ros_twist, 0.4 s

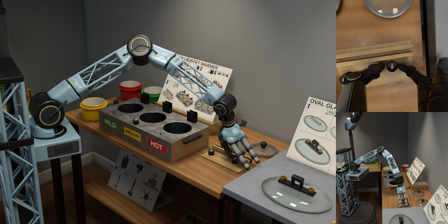R 835 -356 41, 23 -3 -97, 13 -99 6, 36, tips 0 -31 175, 30 121 160, 0 28 178, -30 121 161. Base. Camera -287 -1910 1066, 41 82 -39, 90 -44 0

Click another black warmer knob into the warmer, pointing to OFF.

twist: {linear: {x: 0.002, y: 0.001, z: -0.008}, angular: {x: 0.00, y: 0.00, z: 0.00}}
gripper: {position: 0.038}
thumb: {thumb_x: 0.000, thumb_y: 0.000, thumb_z: 0.000}
index: {index_x: 0.000, index_y: 0.002, index_z: -0.002}
middle: {middle_x: 0.000, middle_y: 0.000, middle_z: 0.000}
ring: {ring_x: 0.000, ring_y: -0.003, ring_z: 0.005}
cmd_vel: {linear: {x: 0.000, y: 0.000}, angular: {z: 0.000}}
